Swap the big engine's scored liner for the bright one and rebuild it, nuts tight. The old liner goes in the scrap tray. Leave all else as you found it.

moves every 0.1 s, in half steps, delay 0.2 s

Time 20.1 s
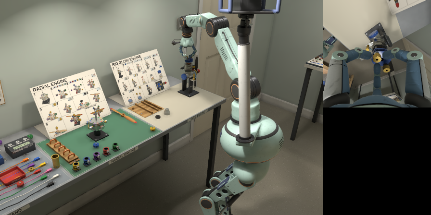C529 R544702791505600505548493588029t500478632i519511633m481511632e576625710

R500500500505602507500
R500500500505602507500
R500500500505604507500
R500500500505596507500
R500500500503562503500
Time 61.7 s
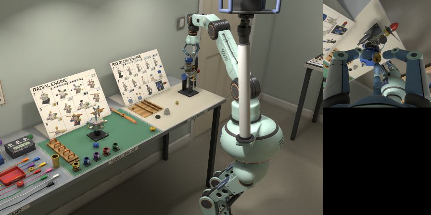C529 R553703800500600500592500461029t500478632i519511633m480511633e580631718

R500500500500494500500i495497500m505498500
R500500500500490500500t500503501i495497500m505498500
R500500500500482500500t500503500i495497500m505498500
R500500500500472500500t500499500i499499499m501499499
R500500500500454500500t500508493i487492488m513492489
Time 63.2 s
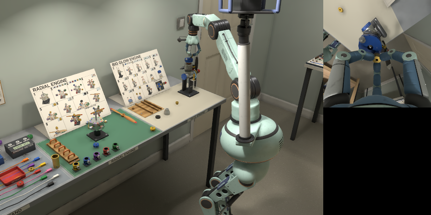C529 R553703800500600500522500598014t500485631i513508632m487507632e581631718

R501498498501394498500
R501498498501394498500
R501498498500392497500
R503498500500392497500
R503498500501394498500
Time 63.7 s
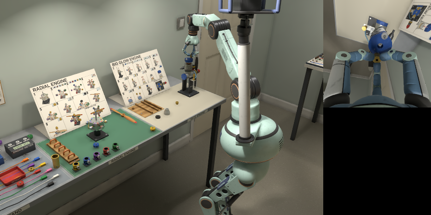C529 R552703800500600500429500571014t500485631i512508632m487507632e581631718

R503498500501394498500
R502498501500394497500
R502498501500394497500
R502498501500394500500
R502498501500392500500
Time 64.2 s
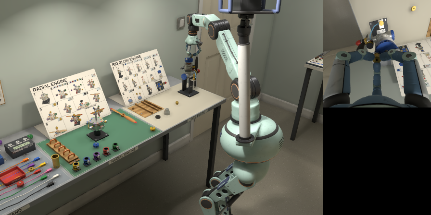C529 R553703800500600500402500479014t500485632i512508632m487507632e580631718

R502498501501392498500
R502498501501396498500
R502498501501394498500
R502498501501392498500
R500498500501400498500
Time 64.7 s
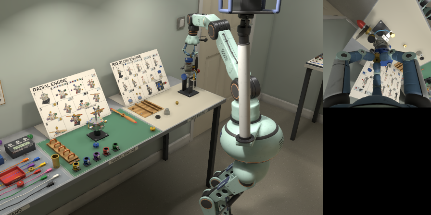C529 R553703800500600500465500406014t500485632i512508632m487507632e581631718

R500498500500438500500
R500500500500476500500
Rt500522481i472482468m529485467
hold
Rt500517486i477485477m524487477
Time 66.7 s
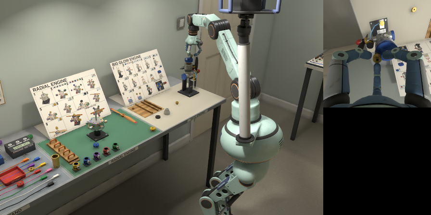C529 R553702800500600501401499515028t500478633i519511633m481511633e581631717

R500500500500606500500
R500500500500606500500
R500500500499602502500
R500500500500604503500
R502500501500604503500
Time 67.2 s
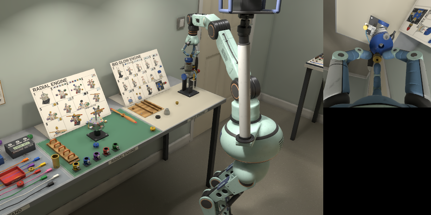C529 R553702800500600500456500590028t500478633i519511633m481511633e580631718

R500500500499604502500
R500502500499602502500
R500500500500602500500
R500498500500606500500
R500500500500604503500
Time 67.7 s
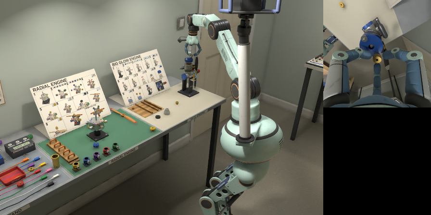C529 R553703800500600500550500587028t500478633i519511633m481511633e581631718

R500500500500604503500
R500500500500604500500
R500500500500602500500
R500500500500602503500
R500500500500598503500
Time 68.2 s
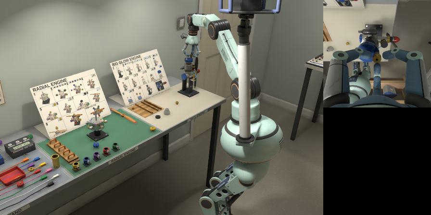C529 R553703800500600500600500508028t500478633i519511633m481511633e580631718

R500500500500562500500
hold
hold
R500500500500500500500
hold
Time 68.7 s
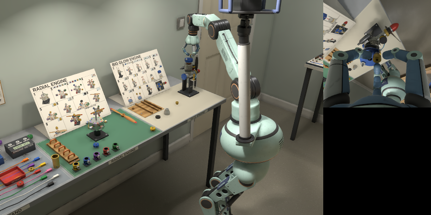C529 R553702800500600501592500462028t500478633i519511633m481511633e581631718

Rt500506500i496498500m504497500
R500500500500498500500
R500500500500496500500t500505500i496498500m504497500
R500500500500492500500t500504500i496497500m505498500
R500500500500490500500t500499500i496497500m505498500
R500500500500484500500t500498499i498499500m500500499
R500500500500474500500t500509493i488493490m512493490
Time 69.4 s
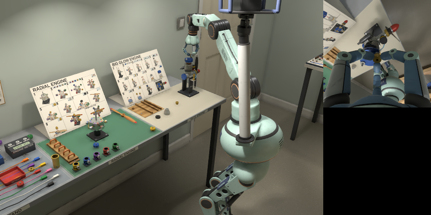C529 R553702800500600501594500467017t500484634i514508633m486508633e581631718

R500502500500454500500t500520486i477487478m523487478
R500500500500432500500t500520485i476486475m525486476
R500498500501414498500t500518487i477486478m524487478
R500498500501402498500t500520485i475485475m526485475
R500498500500396497500t500522482i473484470m528484470
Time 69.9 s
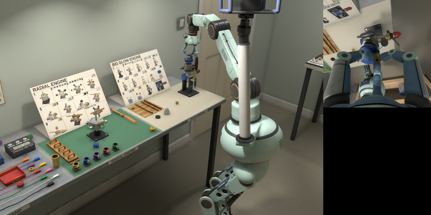C529 R553703800500600501598500517014t500485632i513508632m487508632e581631718

R502500501500394497500t500523481i472483468m529483468
R502500501500392500500
R502500501500394500500
R500500500501394498500
R500500500501394498500
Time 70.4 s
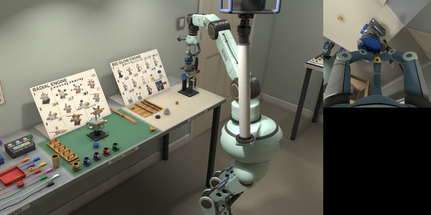C529 R553703800500600500539500592014t500485632i513508632m487508632e581631718

R500500500501394498500
R502500501501394498500
R500500500500392497500
R500500500500394497500
R500500500500392500500
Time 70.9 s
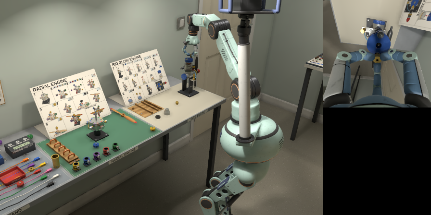C529 R553703800500600500445500583014t500486632i513508632m487508632e581631718

R500500500500392500500
R500500500501392498500
R500500500501396498500
R500500500501394498500
R500500500501392498500
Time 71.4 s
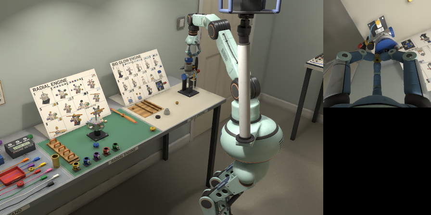C529 R553702800500600500400500499014t500486632i513508632m487508632e581631718

R500500500501392498500
R500500500501394498500
R500500500501394498500
R500500500500394497500
R500500500500392497500
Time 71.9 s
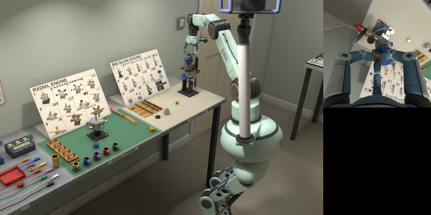C529 R553702800500600501446500416014t500486632i513508632m487508632e581631718

R500500500500402500500
R501500498500436500500
hold
hold
hold
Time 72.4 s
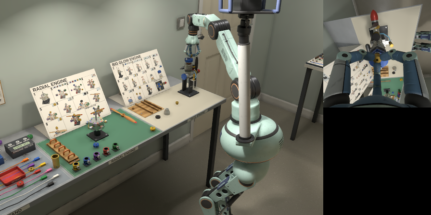C529 R553702800500600500512500401014t500485632i513508632m487508632e580632718

Rt500513491i483490486m518490486
R500500500500506500500t500501500i499500500m501500500
R500500500500520500500t500498500i501501500m499501500
R501500498502536501500t500496500i503502500m496502500
R501500498502564501500t500494500i505503500m495503500
R500500500499590502500t500494500i505503500m494503500
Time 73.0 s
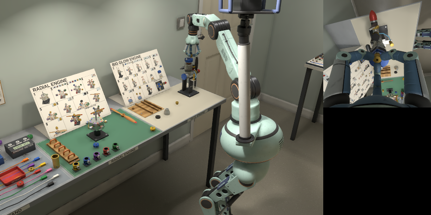C529 R553702800500600500498500400018t500483632i515509632m485509632e581631718

R499502502499602502500t500496500i503502500m497501500
R502502501500602500500t500499500i501500500
R500500500500604500500
R500498500499606502500
R500500500499602502500
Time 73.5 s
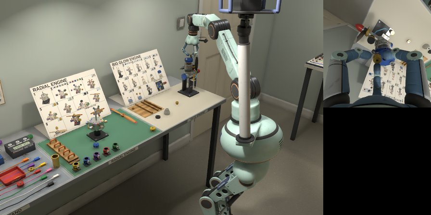C529 R553702800500600501420501441028t500478632i519511632m481511632e581631718

R500500500499602502500
R500500500502604501500
R500500500502604501500
R500500500499604502500
R500500500499606502500
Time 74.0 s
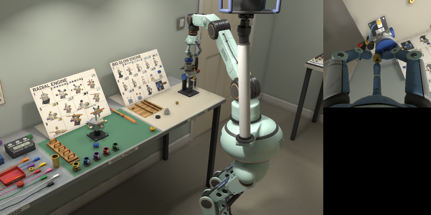C529 R553702800500600501405500532028t500478632i519511632m481511632e581631717

R500500500499604502500
R500500500500604503500
R500500500500604503500
R500500500499602502500
R500500500499604502500
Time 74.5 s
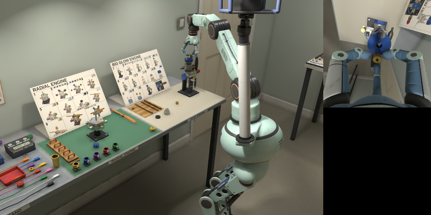C529 R553702800500600501474499596028t500478632i519511632m481511632e581631718

R500502500500602500500
R500500500500604500500
R500500500499604502500
R500500500500606503500
R500500500502604501500
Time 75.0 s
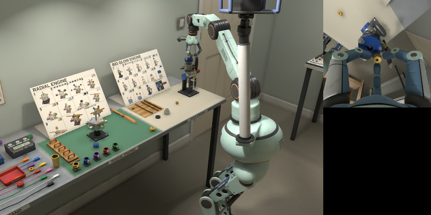C529 R553703800500600500564500576028t500478632i519511632m481511632e581632718

R500500500500604500500
R500500500499604502500
R500500500499602502500
R500500500500598500500
R500500500500560500500
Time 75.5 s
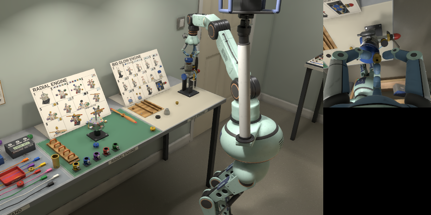C529 R553703800500600500599500489028t500478632i519511632m481511632e581631718

R500500500502522501500
hold
hold
R500500500500498500500t500505500i496498500m504498500
R500500500500496500500
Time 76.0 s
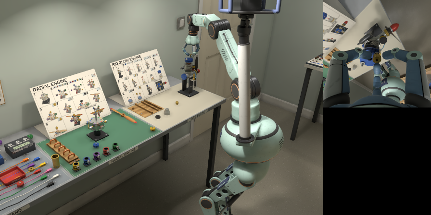C529 R553703800500600501593501463028t500478632i519511632m481511632e581631717

R500500500500492500500t500505500i496498500m504498500
R500500500498490499500t500504500i496498500m504498500
R500500500498482499500t500499500i496497500m504498500
R500500500500472500500i496497500m504498500
R500500500500454500500t500505497i494496496m506496496
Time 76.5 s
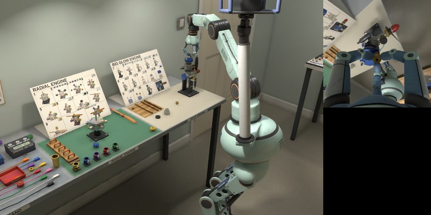C529 R553703800500600500596500472017t500483633i514508633m486508633e581632718

R500500500500434500500t500516490i482489484m518490484
R497500500501414498500t500523482i473484470m527485470
R500500500501402498500t500523481i472483467m529485468
R500498500500396500500
R500498500500394500500
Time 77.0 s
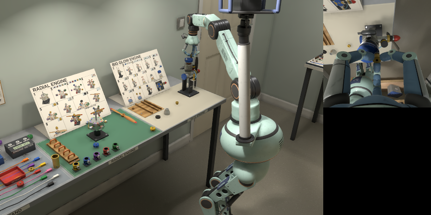C529 R553703800500600501593500537014t500485632i513508632m487507632e581631718

R500498500501394498500
R500498500501392498500
R500498500501394498500
R500498500501394498500
R500498500500394497500
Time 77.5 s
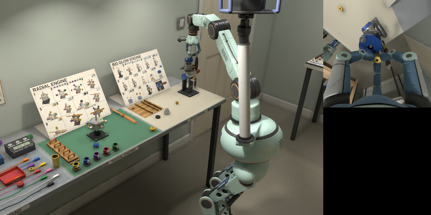C529 R553703800500600500520500598014t500485632i513508632m487508632e581631718

R500498500500392497500
R500498500501394498500
R500498500500394500500
R500498500501394498500
R500498500501394498500
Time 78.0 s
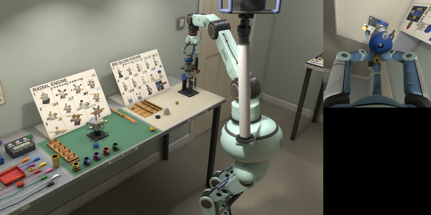C529 R553703800500600500428500570014t500485632i513508632m487508632e581631718

R500498500501394498500
R500500500501394498500
R500500500501394498500
R500498500500394497500
R500498500500394497500
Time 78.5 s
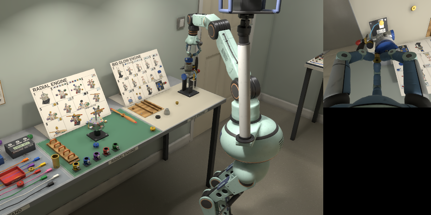C529 R553703800500600500403500477014t500485632i513508632m487508632e581631718

R500500500501396498500
R500500500501394498500
R500498500501392498500
R502500501500392500500
R502500501500402500500
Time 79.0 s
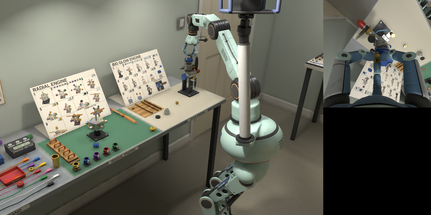C529 R553703800500600500466500406014t500485632i513508632m487508632e580631718

R500500500501436498500
hold
hold
hold
R502500501500502500500t500512491i482490486m518491486
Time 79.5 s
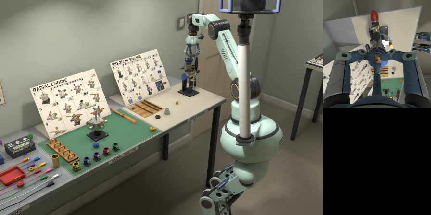C529 R553703800500600500512500401014t500485632i513508632m487508632e580631718

R502500501500506500500t500501500i499500500m501500500
R502500501500518500500t500498500i501501500m499501500
R500500500502536501500t500496500i504502500m497502500
R500500500500568503500t500493500i506503500m495503500
R500500500499596502500t500494500i506502500m494502500
R500502500499608502500t500497500i503501500m496501500
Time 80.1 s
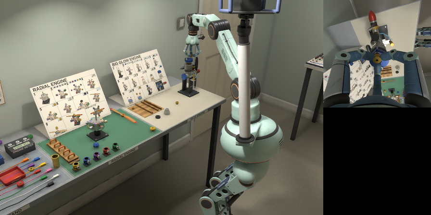C529 R553702800500600501491501400020t500482632i515510632m485510633e581631717

R500500500499610502500
R500498500499610502500
R500500500500612500500
R500502500500612500500
R500500500499612502500
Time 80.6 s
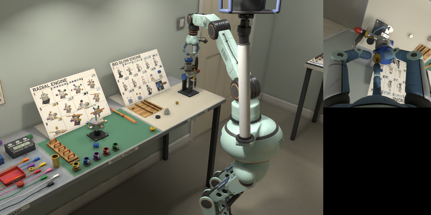C529 R553702800500600500411500455029t500477632i519511633m480511633e581631718

R500500500499610502500
R500500500500612503500
R500500500500612503500
R500500500499612502500
R500502500499612502500
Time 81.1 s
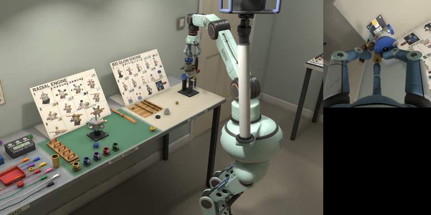C529 R553702800500600501416499555029t500477632i519511633m480511633e581631717

R500500500500610500500
R500498500500612500500
R500500500499610502500
R500500500500610503500
R500500500500612503500
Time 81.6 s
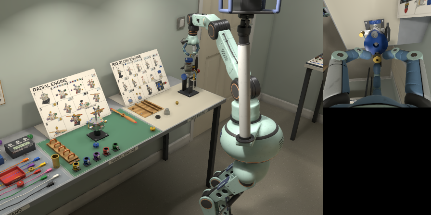C529 R553702800500600500506500600029t500477632i519511633m480511633e580632718

R500500500499612502500
R500500500499614502500
R500500500500612500500
R500500500500610500500
R500500500502610501500
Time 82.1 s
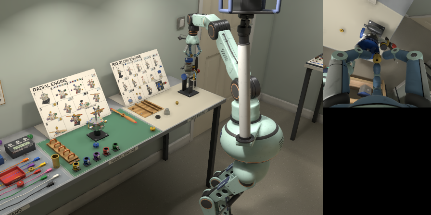C529 R553702800500600500590500545029t500477632i519511633m480511633e581631718

R500500500502604501500
R500500500499566502500
R500500500499524502500
R500500500
hold
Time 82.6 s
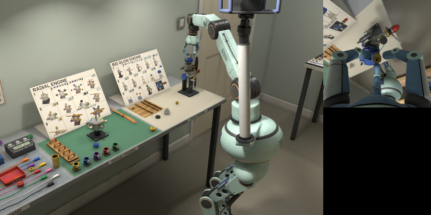C529 R553703800500600500594500466029t500477632i519511633m480511633e581631718

Rt500505501i496497500m505498500
hold
R500500500500496500500t500505500i496497500
R500500500501492498500t500504500i495498500m504497500
R500500500501490498500t500504500i495498500m504497500
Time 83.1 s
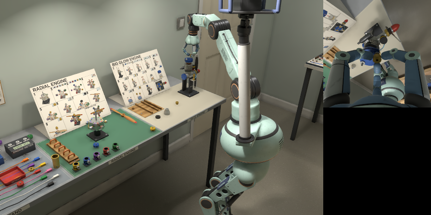C529 R553703800500600500594501467020t500482633i516509633m485509633e581631718

R500500500500484500500t500499500i499500500m502499500
R500502500500474500500t500508493i488492490m512493490
R500502500500454500500t500518485i477486476m523487477
R500500500500432500500t500520485i475485475m525486475
R500498500501414498500t500518487i477486478m523488478
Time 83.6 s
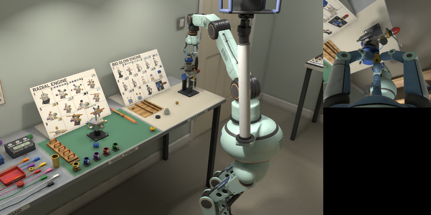C529 R553703800500600501599500490014t500484631i513508632m487507632e581631718

R500498500501402498500t500519485i475484474m526486474
R500498500500398497500t500521482i473483470m528485470
R500498500500394497500t500522481i472482468m529484468
R500498500500394500500
R500498500500396500500t500522482
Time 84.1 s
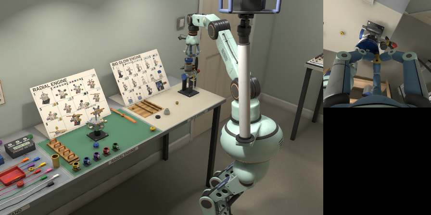C529 R553703800500600500570499572014t500485631i512508632m486507632e580631718

R501498498501396498500
R500498500501394498500
R500498500500394497500
R500498500501394498500
R500498500501394498500
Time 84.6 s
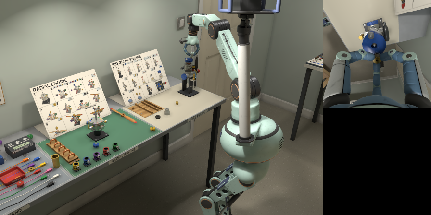C529 R553703800500600500479500598014t500485632i512508632m487507632e580631718

R500498500501396498500
R502498501500396497500
R502498501500396497500i473481468m530485467
R500498500501394498500
R500498500500394500500
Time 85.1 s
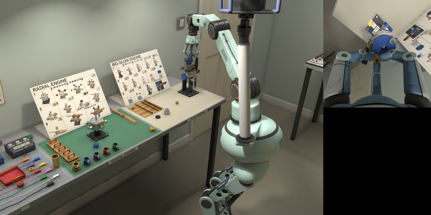C529 R553703800500600500407500537014t500485632i512508632m487507632e580631718

R500498500500396500500
R500498500501396498500
R500498500501394498500
R502498501501394498500
R502498501501396498500
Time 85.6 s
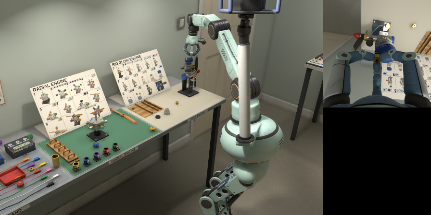C529 R553703800500600500418500442014t500485632i513508632m487507632e581631718

R500496500501396498500
R500496500501394498500
R500498500501404498500
R500498500500438500500
R500498500500478500500
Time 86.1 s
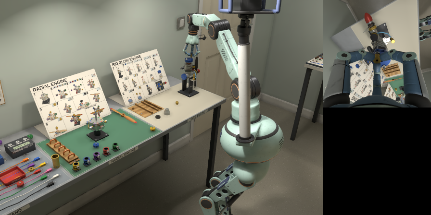C529 R553702800500600500500500400014t500485632i513508632m487507632e581631718

hold
hold
R500496500
R500490500
R501476498
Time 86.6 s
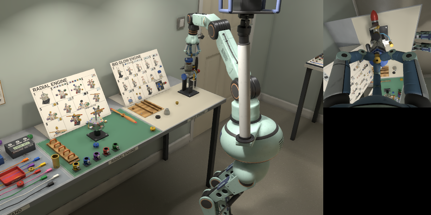C529 R553701800500600500510500401014t500485632i513508632m487507632e581631718

R500462494
R493452468500504500500
R483450439500512500500
R478464414500526500500i473480467m530486466
R474484400499538502500
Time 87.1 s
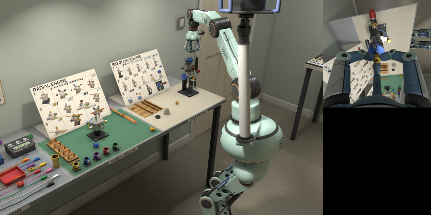C529 R551691794500600501506501400014t500485632i513508632m487507632e581624711

R472502396499546502500
R474518397497548500500
R476544410497550500500
R481568429497548500500
R487590453497548500500
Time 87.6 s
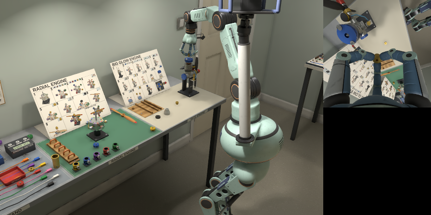C529 R544694767500600501465501406014t500485632i514507632m488508632e582610691

R492602475500550500500
R496606492500550500500m527484468
R498610499499550502500
R500610503499548502500
R500608503502546501500i469483466
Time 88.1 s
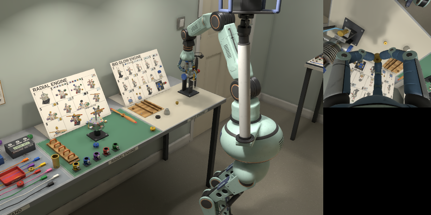C529 R543722760500600500427500432014t500485632i516506633m490509632e577613694

R499608502502548501500
R500608500502548501500
R499602502500538500500
R500596500500526500500
R500580500502514501500
